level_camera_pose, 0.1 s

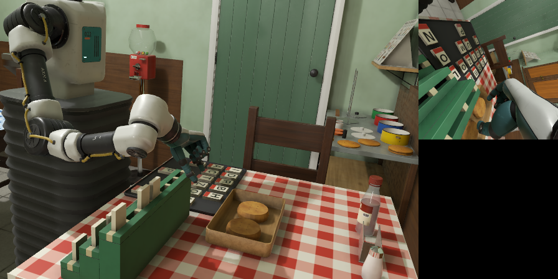R -4 353 872, 51 86 -6, 26 -9 96, 31, tips 15 15 125, 15 78 126, 6 44 74, -10 40 66, -22 39 59. Base. Camera 498, 2 29 96, 100 -7 0
R499588468551586494526491596031t500500500i500500500m500500500r500500500l500500500 B500500500

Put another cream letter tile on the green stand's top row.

R503592474535594498528491596031m500500499r500500499
